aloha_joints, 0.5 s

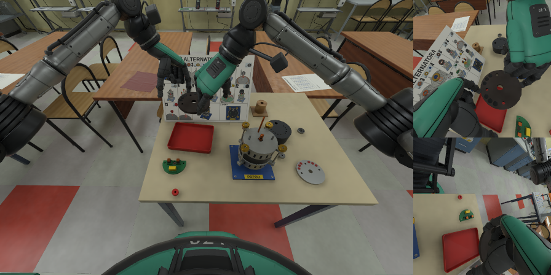R joints 77 30 -61 96 94 -88 -68, 463 -19 1081, 33 -1 -94, -55 81 -20, 59, tips 14 -3 125, 15 97 125, 6 44 75, -10 40 66, -21 39 60. L joints 79 32 -58 79 90 -92 -2, 515 99 1087, -39 4 -92, -59 76 28, 58, tips 15 3 125, 16 -97 125, 7 -43 74, -10 -40 66, -22 -39 60. Torso joints 315. Base. Head 0 48. Camera 104 0 1365, 63 0 -78, 0 -100 0
[1.372, 0.566, -1.011, 1.373, 1.566, -1.601, -0.032, 0.61, 0.015, 0.003, 0.125, 0.016, -0.097, 0.125, 0.007, -0.043, 0.074, -0.010, -0.040, 0.066, -0.022, -0.039, 0.060, 1.341, 0.520, -1.059, 1.669, 1.646, -1.537, -1.193, 0.61, 0.014, -0.003, 0.125, 0.015, 0.097, 0.125, 0.006, 0.044, 0.075, -0.010, 0.040, 0.066, -0.021, 0.039, 0.060, 0.315, 0.000, 0.000, 0.000, -0.002, 0.837]

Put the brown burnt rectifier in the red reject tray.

[1.279, 0.681, -1.021, 1.480, 1.462, -1.491, 0.156, 0.57, 0.015, 0.004, 0.124, 0.020, -0.090, 0.127, 0.007, -0.043, 0.074, -0.010, -0.040, 0.066, -0.021, -0.039, 0.060, 1.346, 0.347, -1.115, 1.364, 1.618, -1.568, -1.583, 0.58, 0.014, -0.003, 0.125, 0.011, 0.092, 0.126, 0.006, 0.044, 0.075, -0.010, 0.040, 0.066, -0.021, 0.039, 0.060, 0.315, 0.000, 0.000, 0.000, -0.001, 0.837]
